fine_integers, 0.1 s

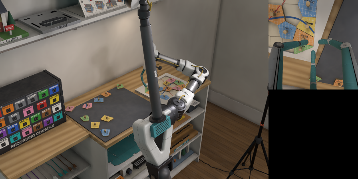R 504 -459 80, 0 -1 -100, 26 97 -1, 34, tips 0 -24 200, 20 12 200, -20 11 200. Base. Camera -839 1088 1332, 59 -61 -53, -72 -69 0
50430,-45892,7965,4093,31104,-99,3413,0,-2356,19981,2034,1191,19976,-2026,1142,19980,0,0,0

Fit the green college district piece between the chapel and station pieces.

52017,-37568,7904,4234,31121,-33,3408,0,-2351,19984,2021,1193,19981,-2043,1159,19988,-1,12,2
